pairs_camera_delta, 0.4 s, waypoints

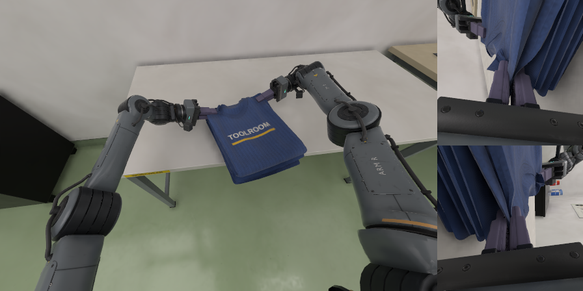R 183 -202 651, -87 48 10, -32 -40 -86, 8. L -25 -134 605, 87 -11 48, -32 61 72, 10. Base. Head -23 57. Camera 1317, 0 -54 -84

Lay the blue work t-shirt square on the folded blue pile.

R: position x=+0 y=+1 z=+2 rotation rx=-0.3 ry=+0.2 rz=+0.4 grip=-3 | L: position x=-1 y=+2 z=+2 rotation rx=-0.3 ry=+0.0 rz=-0.3 grip=-5 | base forward=+0 left=+0 turn_left=+0.0
